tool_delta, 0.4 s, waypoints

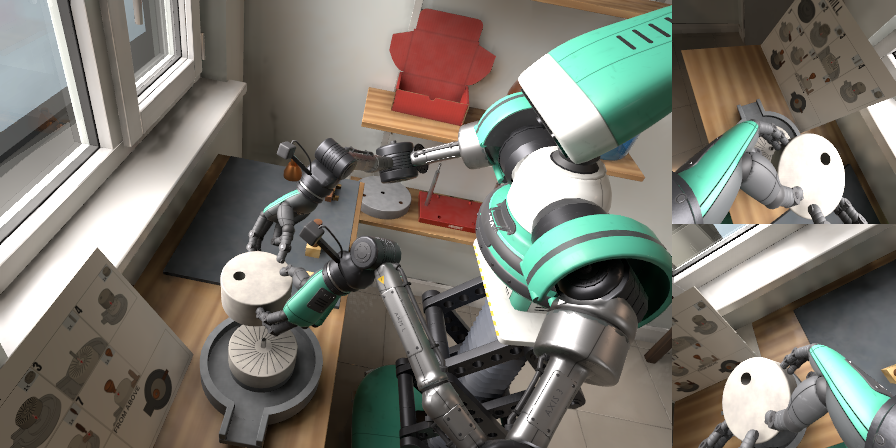R -39 631 635, -14 61 -78, -65 54 54, 64, tips 15 7 125, 23 86 125, 6 86 125, -10 40 66, -21 39 59. L -15 631 541, -50 58 64, 33 -56 76, 64, tips 15 -7 124, 24 -85 125, 6 -86 125, -10 -40 66, -21 -39 59. Base. Camera 849, 9 64 76, 99 -14 0

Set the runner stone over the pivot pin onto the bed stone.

R488446570511496492486t500500500i499476497m502478496r500500500l501500499 L470467472495505500485t500500500i499523498m500525495r500500501l500500501 B500500500
